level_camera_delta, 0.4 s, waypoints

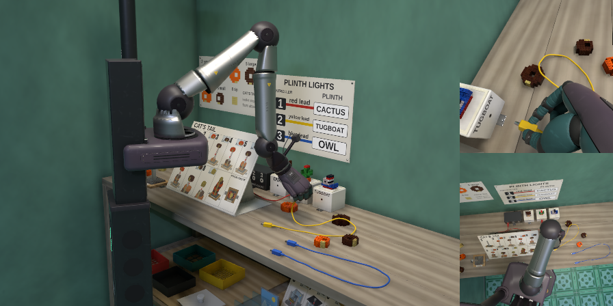R 259 523 1517, 28 74 61, 62 34 -70, 1, tips 19 34 124, 18 56 126, 6 45 63, -10 43 56, -22 42 51. Base. Camera 602, 0 24 97, 100 0 0

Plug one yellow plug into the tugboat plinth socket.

R543532534501506499499t502525490i503476489m500500500r500500500l500500500 B500500500
